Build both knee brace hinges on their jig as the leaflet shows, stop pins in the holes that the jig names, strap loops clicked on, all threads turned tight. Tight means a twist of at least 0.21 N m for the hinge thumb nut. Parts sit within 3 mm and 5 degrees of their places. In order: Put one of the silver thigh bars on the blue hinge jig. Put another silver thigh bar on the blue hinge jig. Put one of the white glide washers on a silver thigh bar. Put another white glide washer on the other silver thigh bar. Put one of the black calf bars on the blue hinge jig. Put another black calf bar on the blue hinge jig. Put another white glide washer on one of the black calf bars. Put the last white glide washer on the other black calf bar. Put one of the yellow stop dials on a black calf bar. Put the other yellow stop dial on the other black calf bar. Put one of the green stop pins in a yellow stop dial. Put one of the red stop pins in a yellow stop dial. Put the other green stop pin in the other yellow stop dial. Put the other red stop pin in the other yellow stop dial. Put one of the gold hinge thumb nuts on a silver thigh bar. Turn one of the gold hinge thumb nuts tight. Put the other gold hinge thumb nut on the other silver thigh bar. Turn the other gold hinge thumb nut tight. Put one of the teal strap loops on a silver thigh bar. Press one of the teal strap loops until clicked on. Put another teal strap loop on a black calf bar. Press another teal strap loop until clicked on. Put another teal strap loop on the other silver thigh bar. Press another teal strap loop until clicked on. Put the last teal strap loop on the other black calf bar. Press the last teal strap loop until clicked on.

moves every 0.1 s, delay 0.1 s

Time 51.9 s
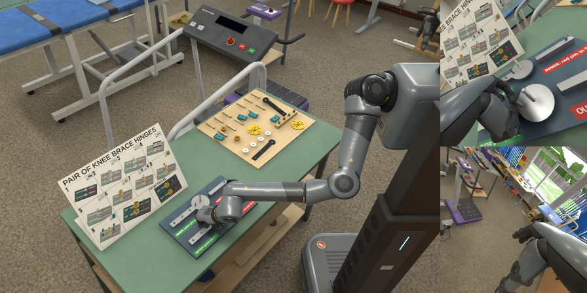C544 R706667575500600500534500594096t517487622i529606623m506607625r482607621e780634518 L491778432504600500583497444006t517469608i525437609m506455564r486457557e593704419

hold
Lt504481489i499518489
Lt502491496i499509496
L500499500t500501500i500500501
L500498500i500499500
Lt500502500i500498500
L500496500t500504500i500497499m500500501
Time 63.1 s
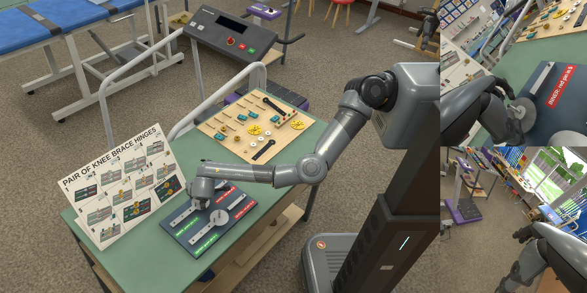C544 R706667575500600500534500594096t517487622i529606623m506607625r482607621e780633518 L480771459499600502537502407026t517483609i527425609m506456569r487460562e571699428

L523484535500503500500m500500504
L531498547500504500500
L534505551500504500500r500500501
L535508552500505499500
L536509552501506499500
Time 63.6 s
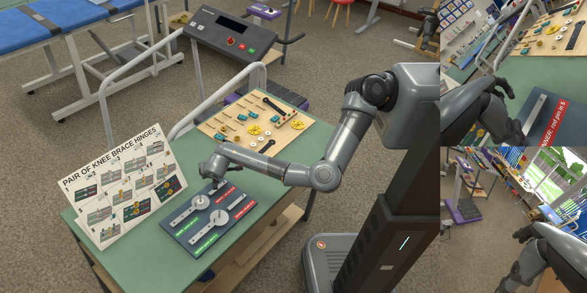C544 R706667575500600500534500594096t517487622i529606623m506607625r482607621e780633519 L494765479498600501532501405027t517483607i527424609m506456574r487460566e581700422

L535509551501506500500
L535508551500506500500
L535508552500506500500
L535509552500506500500
L535509552500506500500
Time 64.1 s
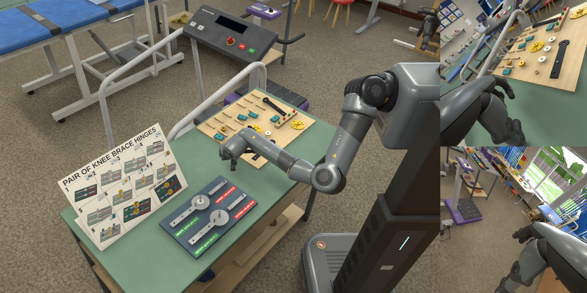C544 R706666575500600500534500594096t517487622i529606623m506607625r482607621e780633518 L514769507499600501521501402027t517483607i527424609m506456575r487460567e585707427

L535508551501505500500
L534508550501505500500
L531507546500504500500
L528506540500503500500
L520506529500502500500
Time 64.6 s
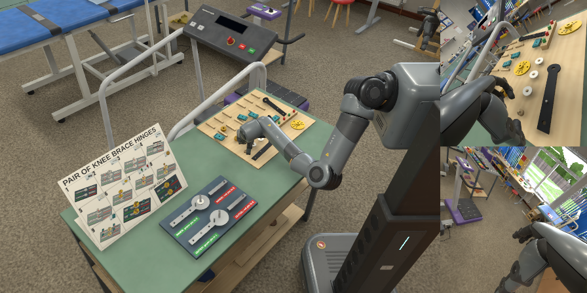C544 R706666575500600500534500594096t517487622i529606623m506607625r482607621e780633518 L533774535499600501512501401027t517483607i527424609m506456575r487460567e585716438

L513506519500502500500
L506504509
L502501502
hold
hold
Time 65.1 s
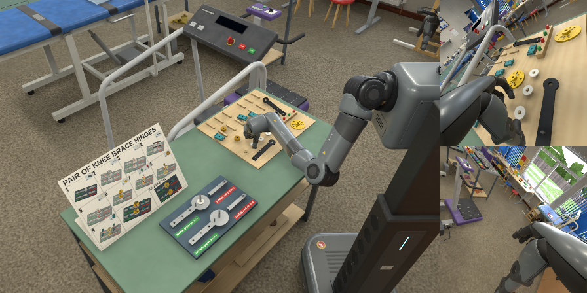C544 R706667575500600500534500594096t517487622i529606623m506607625r482607621e780633518 L539776544499600501509501400027t517483607i527424609m506456575r487460567e586719444

hold
hold
L499507500t500495500i500505500
L499513501
L500512501501499500500i500505500
L500508500t500501500i500501500
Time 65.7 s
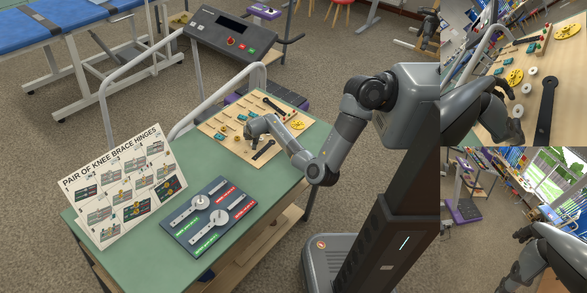C544 R706667575500600500534500594096t517487622i529606623m506607625r482607621e780634518 L539779544499600501509501400022t517480607i526428609m506456575r487460567e586719444

L501504500500500500500t500499500i500503499m500501499r500500499
Lt500501500i500501500m500501500r500501500
Li500501500r500501500
Lt500499500i500499500m500500501r500500501
Lt500498500i500503500
Lt500495500i500505500
Lt500495500
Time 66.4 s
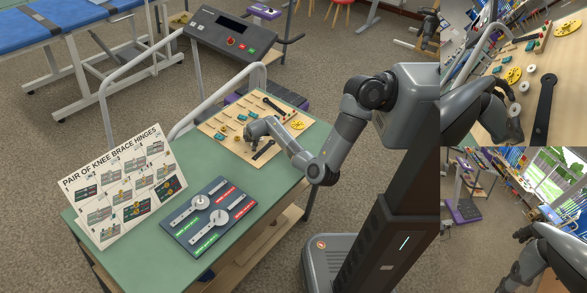C544 R706667575500600500534500594096t517487622i529606623m506607625r482607621e780633518 L539781544499600502510502400018t518478607i526431609m506457575r487460567e587720445

Li500505500
Lt500497500i500505500
Lt500502500i500501500
Lt500499499i500502498m500500499r500500498
Lt500498499i500502498m500500497r500500497
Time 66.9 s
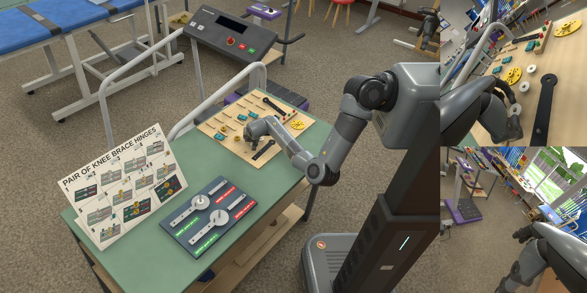C544 R706667575500600500534500594096t517487622i529606623m506607625r482607621e780633518 L539781544499600502510502400012t517475608i525437610m506456575r487460567e587720445

Lr500500497
Lt500496499i499505499m500500497r500500497
Lt500496498i499506498m500500497r500500497
Li499507498m500500497r500500497
Lt500496498m500500497r500500497
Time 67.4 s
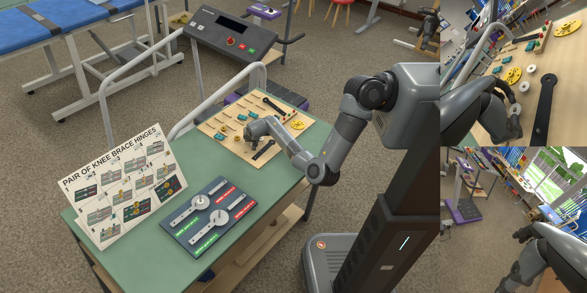C544 R706666575500600500534500594096t517487622i529606623m506607625r482607621e780633518 L539781544499600502510502400011t517474608i525436609m506456571r487460563e587720445

hold
Lm500500497r500499497
L499499500
L499491500m500500497r500499498e501500499
L499480499e500498496
